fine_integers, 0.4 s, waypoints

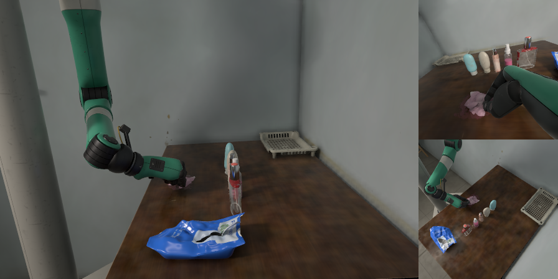R 213 -188 21, 57 38 -73, 55 -84 0, 0, tips 22 47 152, 25 66 154, 9 56 79. Camera -293 -857 385, 68 69 -27, 70 -71 -5
21321,-18793,2144,-26208,-7822,-10396,0,2151,4670,15212,2498,6597,15397,876,5572,7861

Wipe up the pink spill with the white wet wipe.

22534,-20698,2110,-26249,-7814,-10395,0,2253,5355,15012,2596,6007,15192,873,5574,7852
